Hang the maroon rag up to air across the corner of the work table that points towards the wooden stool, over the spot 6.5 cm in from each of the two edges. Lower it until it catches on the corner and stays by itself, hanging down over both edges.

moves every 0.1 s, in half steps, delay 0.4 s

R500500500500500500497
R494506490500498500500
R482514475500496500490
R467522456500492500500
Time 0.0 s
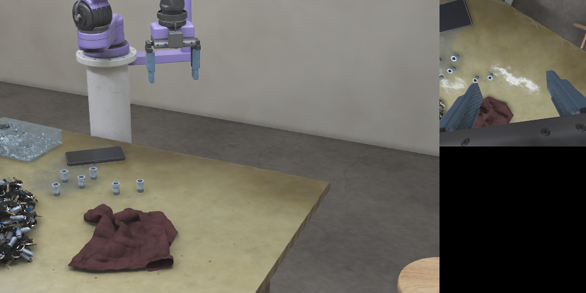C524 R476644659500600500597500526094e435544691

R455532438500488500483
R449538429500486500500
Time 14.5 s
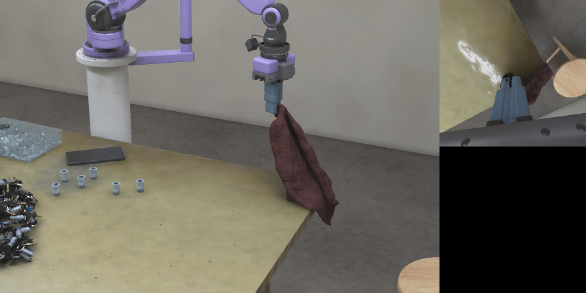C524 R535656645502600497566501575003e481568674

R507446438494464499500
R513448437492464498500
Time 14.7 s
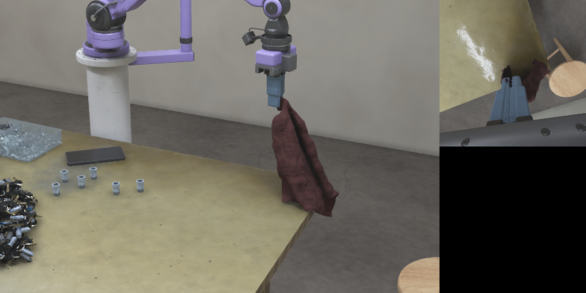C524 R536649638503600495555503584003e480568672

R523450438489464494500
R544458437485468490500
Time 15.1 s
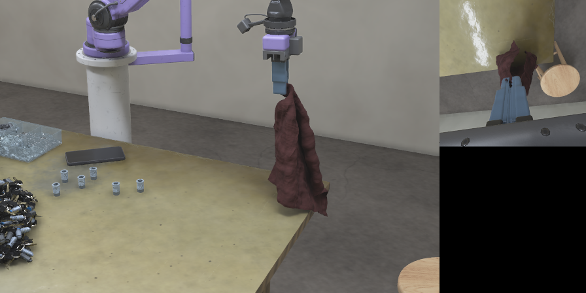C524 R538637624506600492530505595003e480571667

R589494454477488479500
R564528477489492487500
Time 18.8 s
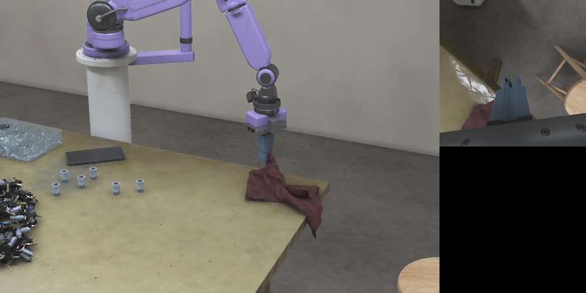C524 R534705677500600500583500556003e498590685

R504540500
R501524498500502500500
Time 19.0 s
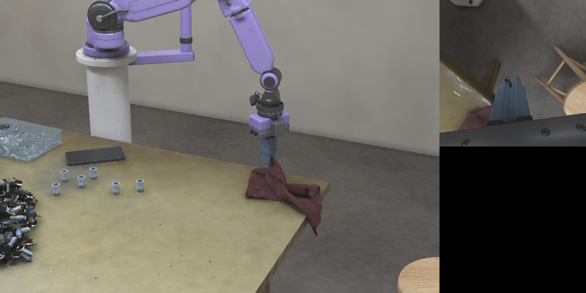C524 R536708678500600500583500556003e500594686

hold
hold
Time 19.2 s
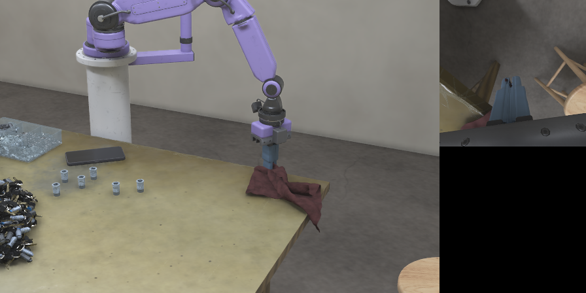C524 R537714679500600500583500556003e502599686

hold
R500500500500500500520
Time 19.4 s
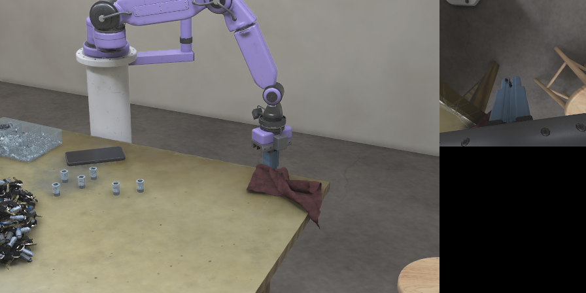C524 R537717678500600500583500556003e503601686

hold
hold
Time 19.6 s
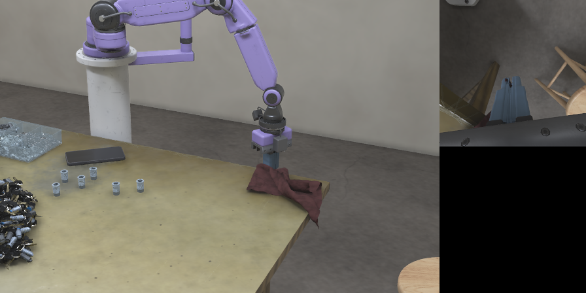C524 R537717678500600500583500556003e503601686

hold
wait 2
R500500500500500500505
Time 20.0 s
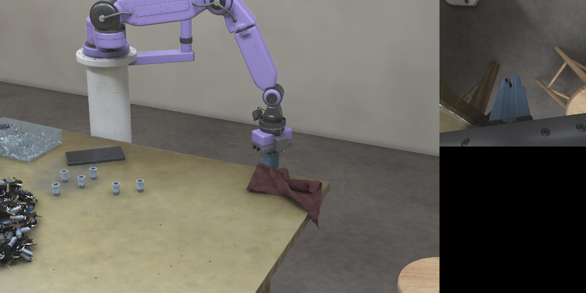C524 R537717678500600500583500556005e503601686

R495492509
R489482526500500500508
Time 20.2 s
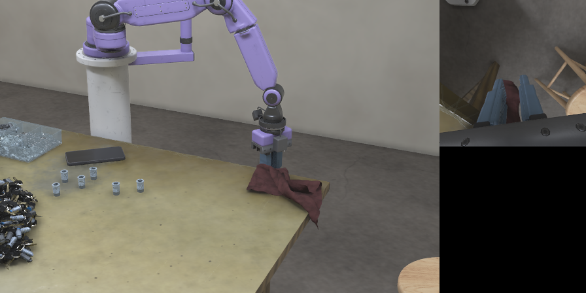C524 R537717678500600500583500556023e503601686

R488460532
R488436528500500500506
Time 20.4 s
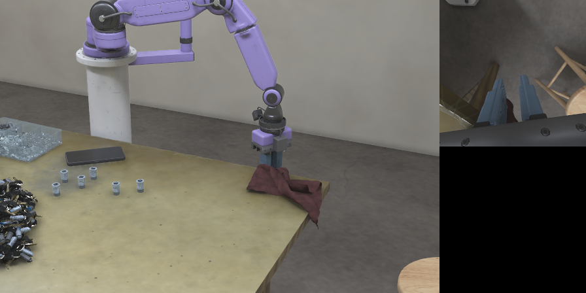C524 R537717678500600500583500556028e503601686

R490420515
R494414503502500501503
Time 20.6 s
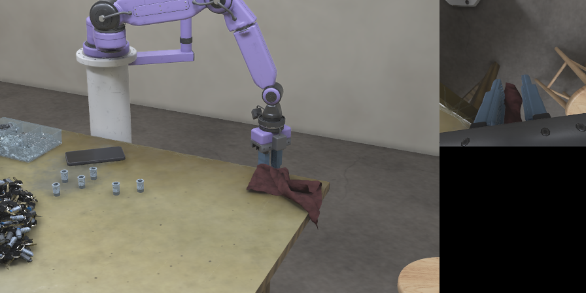C524 R536715681500600500583500556036e503599688

R496426498
R497446496
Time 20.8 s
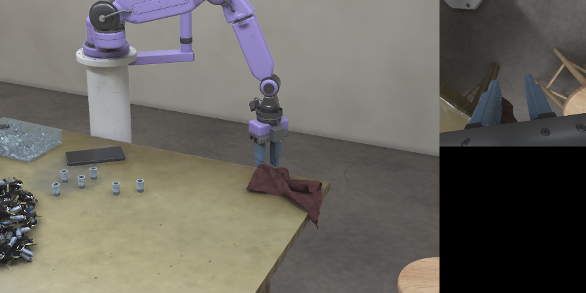C524 R534708684501600500583500556042e501592690

R499468497
hold
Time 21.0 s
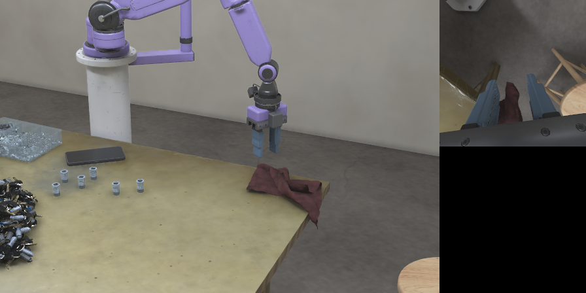C524 R533698685501600500583500556045e497584690

hold
hold
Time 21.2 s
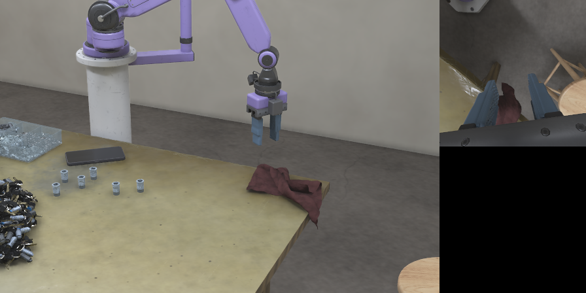C524 R533692684500600500583499556045e495579691

R500500500
hold
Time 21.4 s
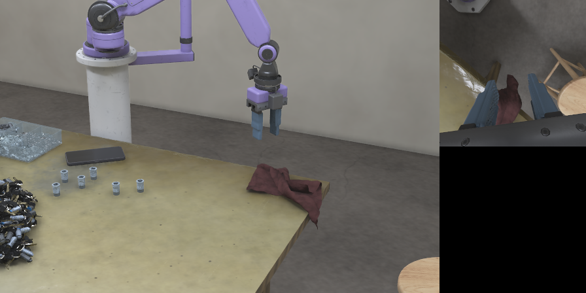C524 R533690684500600500583500556045e494578691

hold
R504500479498502499500
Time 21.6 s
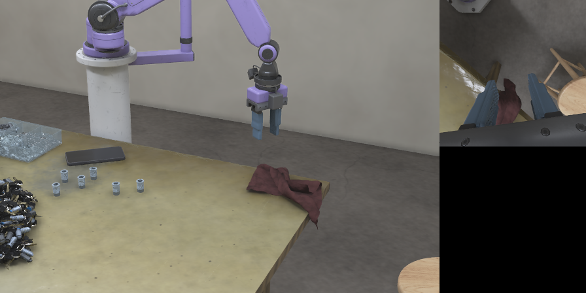C524 R533690684500600500583500556045e494578691

R507500456498504499497
R510500433498508499500
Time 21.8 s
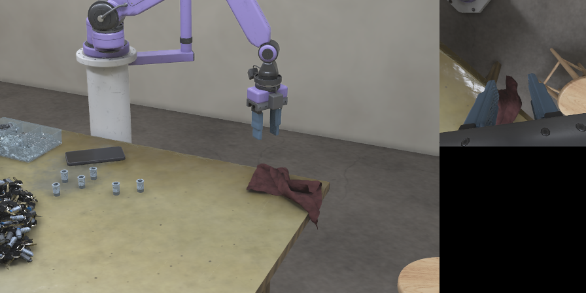C524 R533690684500600500583500556045e494578691

R515498415496510498500
R518498405497512496500
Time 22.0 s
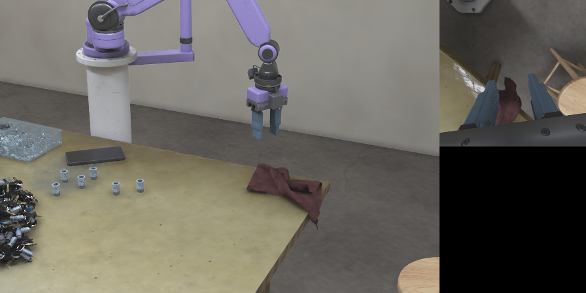C524 R534690683500600500583500555045e494578690

R519500404497512496497e492530451
R519498404496512498500e492534451
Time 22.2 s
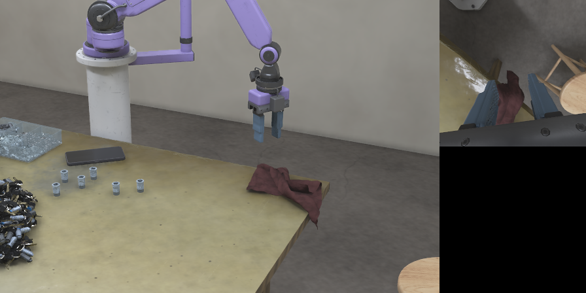C524 R535690675501600499585500553045e494580686

R517498403496512498500
R517498403497512496500
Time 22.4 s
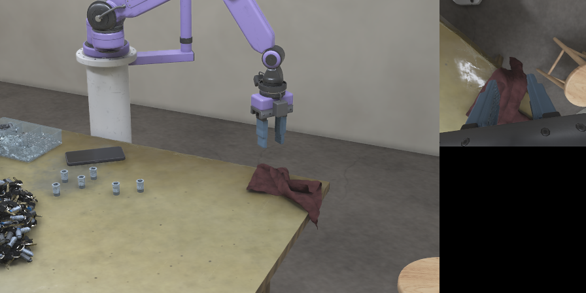C524 R537690665502600499587499549042e493582680

R518500405497512496500
R518512414497510496500
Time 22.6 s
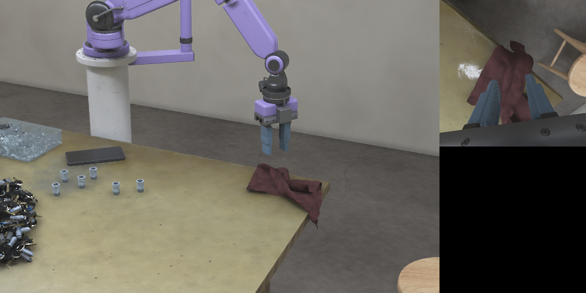C524 R539690654502600497589499545038e493586675

R514526426496508498497
R509540453498506499500
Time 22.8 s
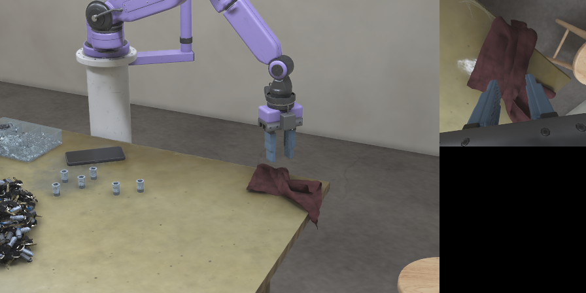C524 R541690643503600497591498540038e492590669

R505550478
R503548490
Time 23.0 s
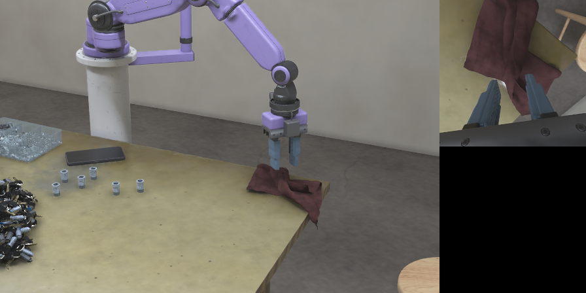C524 R543691633504600496593498537038e493595665

R502538492498500499500
R504520497
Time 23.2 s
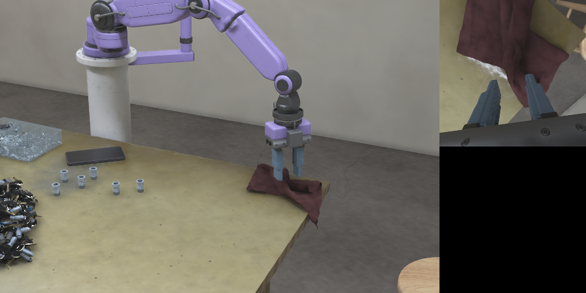C524 R544695627504600495594498534038e494601662

hold
hold
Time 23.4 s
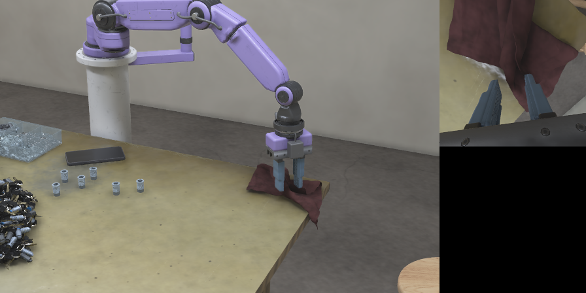C524 R544700626504600495594498534035e495606661

hold
hold
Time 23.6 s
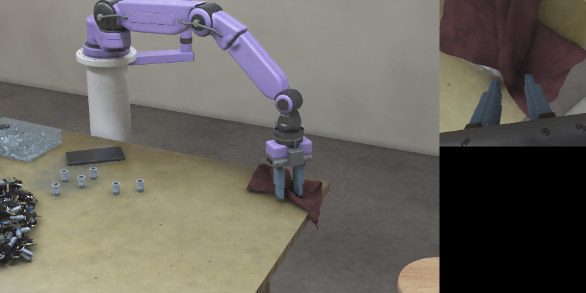C524 R544703626504600495594498534035e496608661

hold
R500502500500500500465
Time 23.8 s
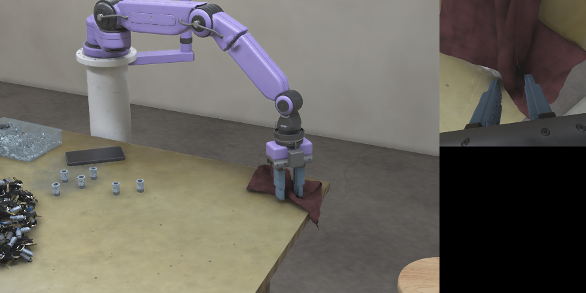C524 R544703626505600495594498534035e496608661

hold
R500500500
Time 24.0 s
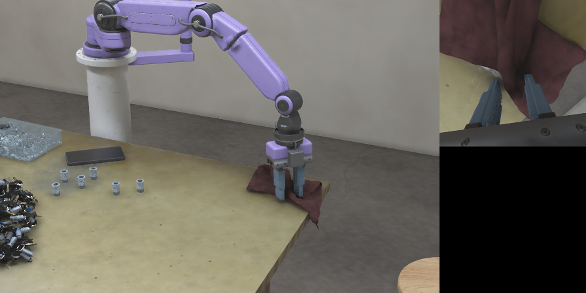C524 R544703626505600495594498534035e496608661

hold
hold
hold
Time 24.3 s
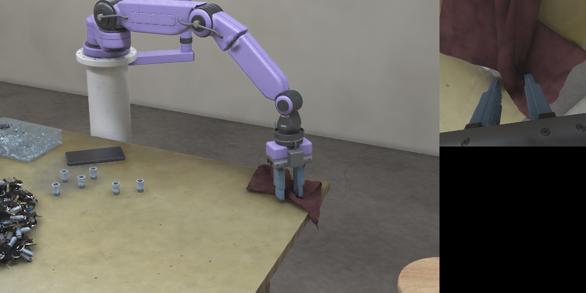C524 R544703626505600495594498534036e496608661

hold
hold
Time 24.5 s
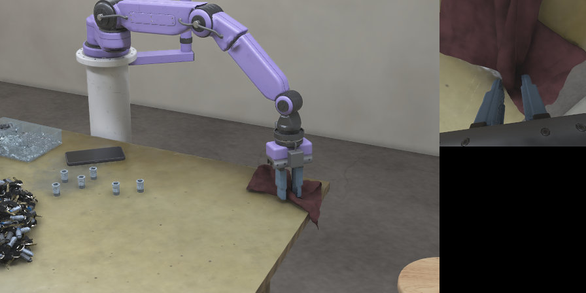C524 R544703626505600495594497534003e496608661

R512500502
R526500502
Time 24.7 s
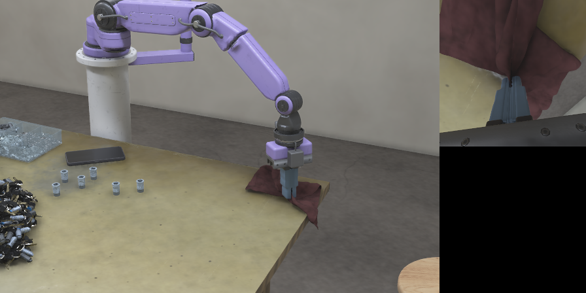C524 R544703626505600495594498534003e496608661

R530500502
R527500500
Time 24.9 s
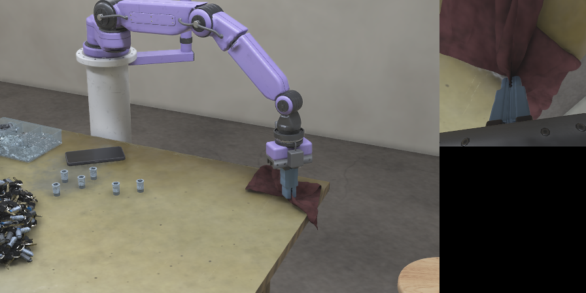C524 R544703626505600495594498534003e496608661

R515500501
R504500500
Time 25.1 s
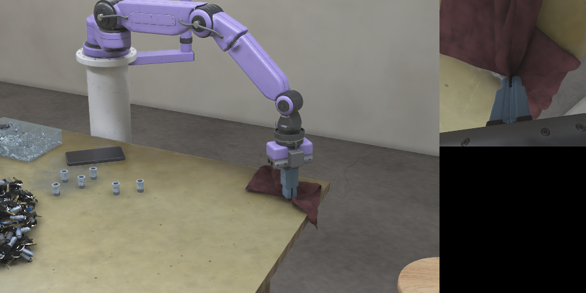C524 R546703626505600495594498534003e497610661

hold
hold
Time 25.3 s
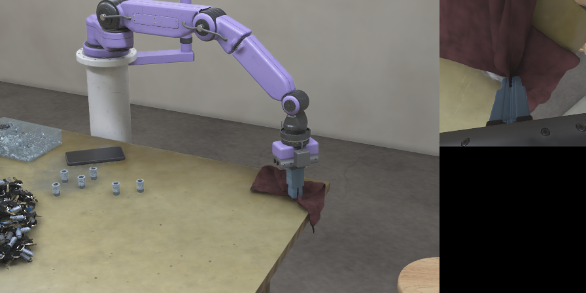C524 R550703626504600495594498534003e499613662

hold
hold
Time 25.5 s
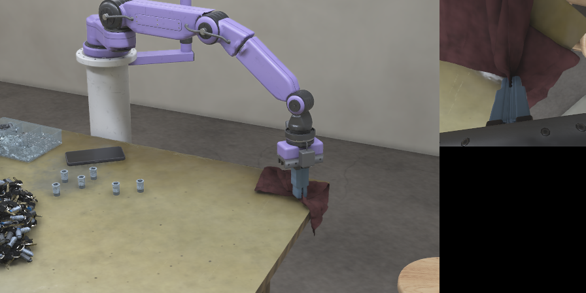C524 R551703626504600495594498534003e499613662

hold
hold
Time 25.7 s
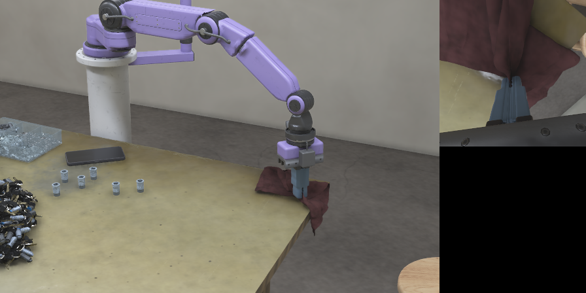C524 R551703626505600495594498534003e499613662

R500500500500500500521
hold
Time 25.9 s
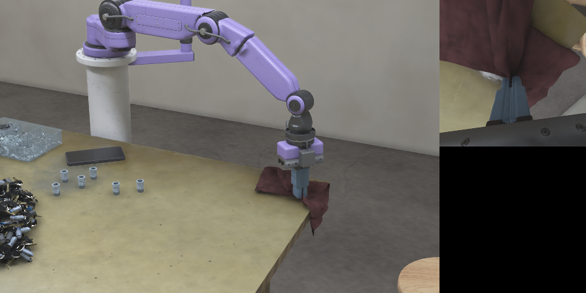C524 R551703626505600495594498534003e499613662

hold
hold
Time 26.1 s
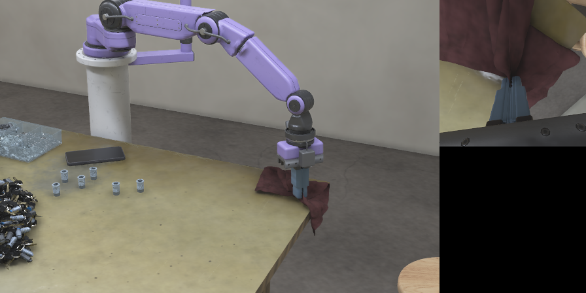C524 R551703626505600495594498534003e499613662

hold
hold
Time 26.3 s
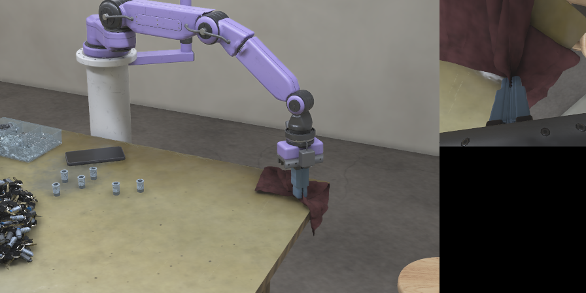C524 R551703626505600495594498534003e499613662

R500492500
R499472502
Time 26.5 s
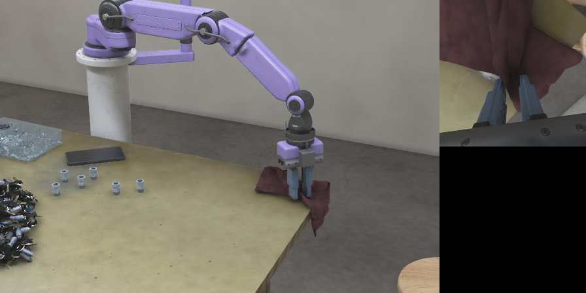C524 R551703626505600495594498534024e499613662

R493450505500500500507
R486432509
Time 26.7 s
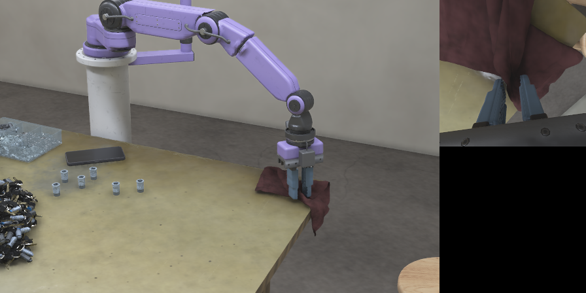C524 R551703626505600495594498534024e499613662

R469432516502500501519
R444448525503500504500e456424506
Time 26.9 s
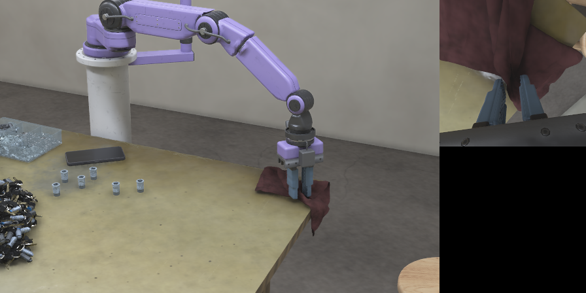C524 R551702626505600495594498534024e499610662

R424464533504500505512
R414474536505500503500
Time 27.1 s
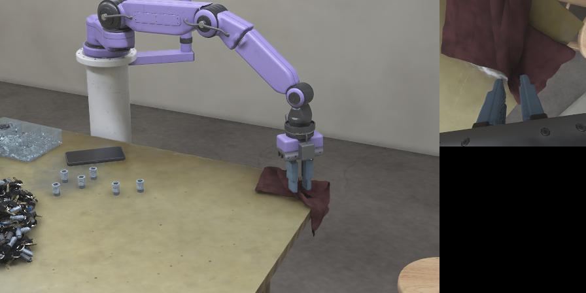C524 R549695627505600494594497534026e497603663

R411480537505500503510
R414484536504500505500
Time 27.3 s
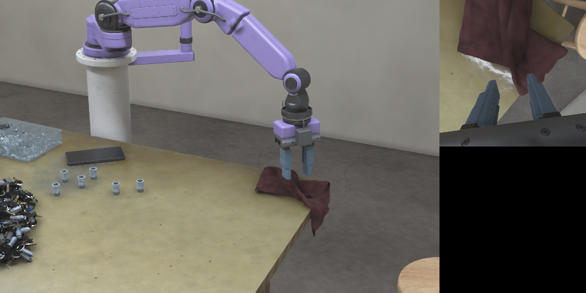C524 R545688629504600495594498534043e492594664

R426486534504500505505
R444490525
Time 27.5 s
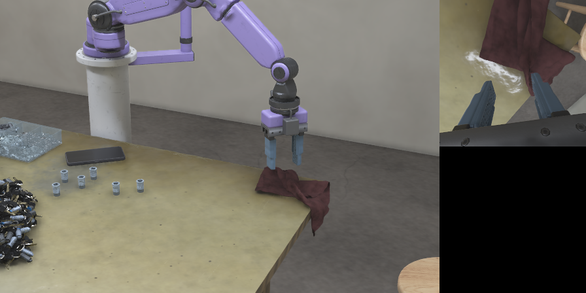C524 R536684633503600497594498534055e486586665

R465494516
R486498506
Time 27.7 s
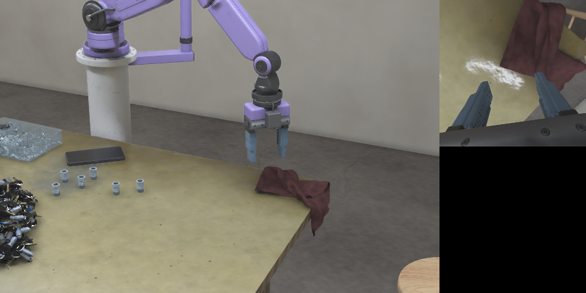C524 R524682638502600498594499534065e481579666

R497500501501500503500
hold
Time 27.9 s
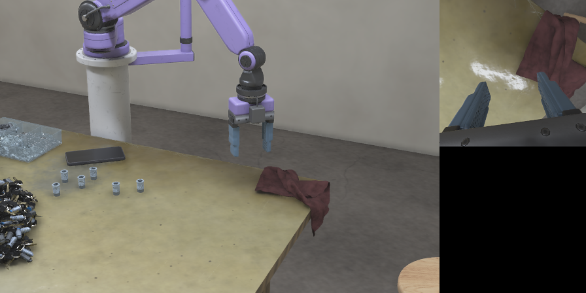C524 R519680640501600499594499534070e477575667

hold
hold
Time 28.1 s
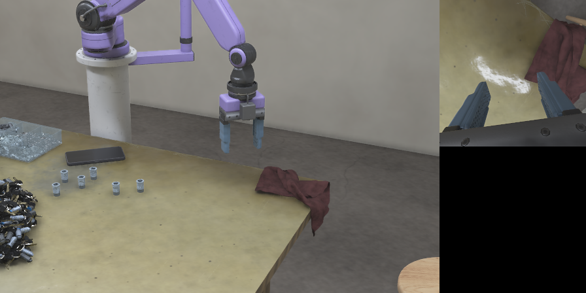C524 R515680642501600499594499534070e476574667

hold
hold
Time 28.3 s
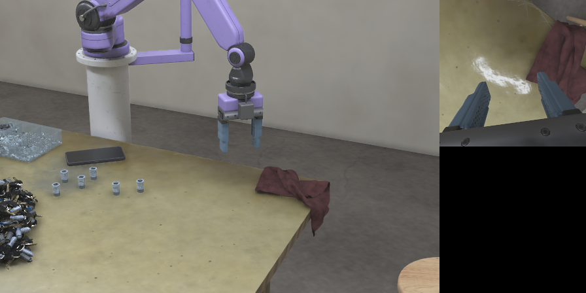C524 R515680642500600500594500534070e476574667

hold
hold
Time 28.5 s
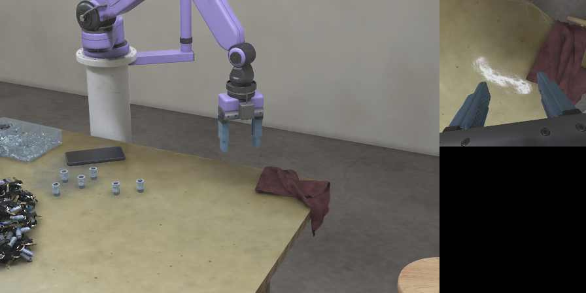C524 R515680642500600500594500534070e476574667

hold
hold
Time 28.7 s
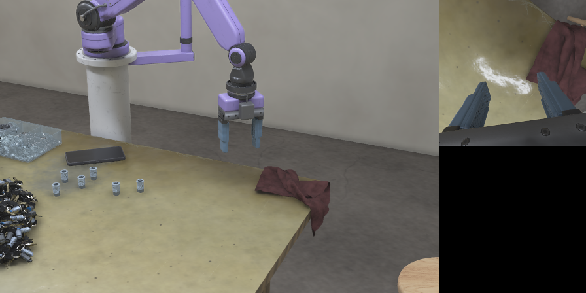C524 R515680642500600500594500534070e476574667

hold
hold
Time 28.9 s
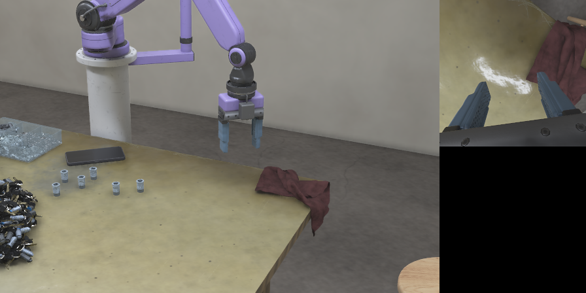C524 R515680642500600500594500534070e476574667

hold
hold
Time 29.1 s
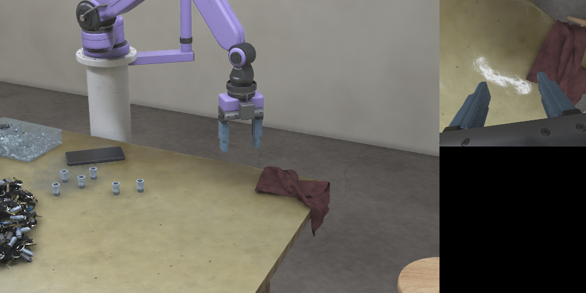C524 R515680642500600500594500534070e476574667

done
